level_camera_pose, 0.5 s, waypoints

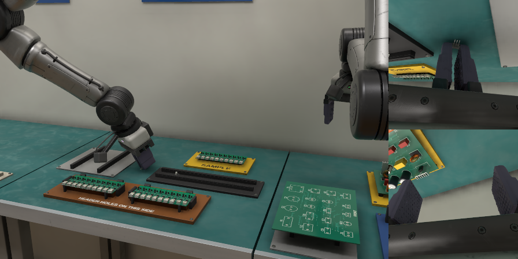R 364 234 868, 8 99 11, -83 0 56, 94. L -125 365 946, 36 90 25, -57 0 82, 8. Base. Camera 1186, 0 28 96, 100 0 0
R591558467508599511417500556094 L469591487536590525443500582008 B500500500

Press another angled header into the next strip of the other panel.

R591558467507599511417500555094 L469590486536590525443500582005
